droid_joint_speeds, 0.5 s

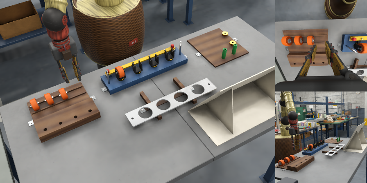R joints 55 14 32 90 0 44 -41, 355 -461 119, 0 1 -100, 24 97 1, 34. Torso joints 255. Camera 1237 -832 992, -53 43 -73, 67 74 -5

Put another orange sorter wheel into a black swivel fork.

[0.14, 0.17, -0.01, -0.15, 0.00, -0.01, -0.13, 0.74, 0.000]
